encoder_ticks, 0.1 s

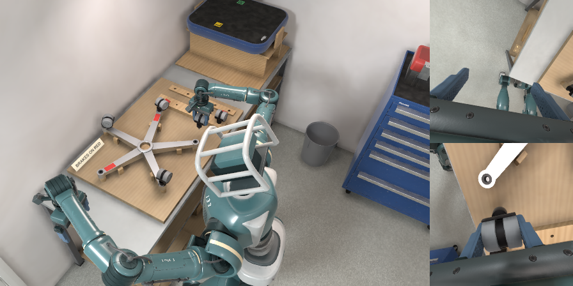R joints 86 95 -84 104 -88 91 -70, 344 -506 161, 0 2 -100, 99 -17 0, 52. L joints 132 37 -119 75 -59 98 -148, 508 261 368, 0 0 -100, 0 -100 0, 110. Torso joints 323. Base. Camera -53 697 1476, 17 -63 -76, -95 -31 5
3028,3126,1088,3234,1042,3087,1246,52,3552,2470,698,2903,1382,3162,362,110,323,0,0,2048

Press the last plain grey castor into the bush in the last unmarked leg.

3020,3123,1096,3300,1044,3086,1314,43,3553,2470,698,2903,1382,3161,362,110,323,0,0,2048
